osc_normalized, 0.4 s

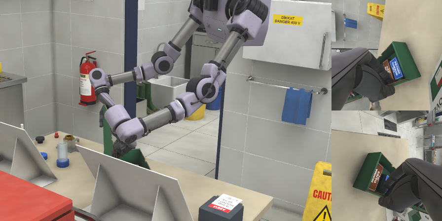R 520 -120 184, 42 45 -79, -87 44 -21, 6, tips 15 33 125, 21 55 125, 5 55 126, -12 57 122, -29 53 110. L 527 210 184, 40 -46 -79, 89 40 21, 4, tips 15 -34 125, 21 -51 126, 5 -54 126, -12 -56 121, -29 -52 110. Base. Camera 806 1745 857, -27 -91 -30, -96 28 4

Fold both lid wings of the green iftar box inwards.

[-0.088, 0.036, 0.000, 0.008, 0.001, -0.395, 1.00, 0.017, 0.173, -0.081, -0.010, -0.075, -0.038, 0.000, -0.030, -0.022, 0.000, -0.019, -0.010, 0.001, -0.016, -0.005, -0.092, -0.033, -0.002, 0.003, -0.002, 0.390, 1.00, 0.018, -0.133, -0.070, -0.007, 0.086, -0.040, 0.000, 0.048, -0.022, 0.000, 0.017, -0.010, -0.003, 0.016, -0.008, 0.000, 0.000, 0.000]
